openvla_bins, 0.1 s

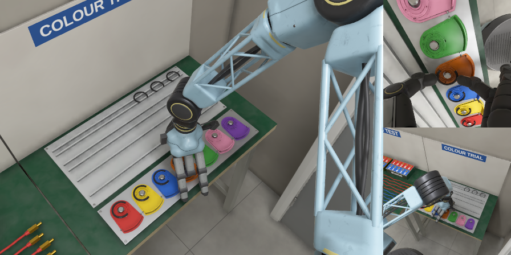R -33 98 1075, -9 59 80, 34 77 -54, 41, tips 0 -33 158, 30 119 162, 0 31 160, -30 119 162. Camera 951, 6 -58 -81

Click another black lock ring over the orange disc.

128 130 130 128 128 128 44 128 128 128 128 128 128 128 128 128 128 128 128
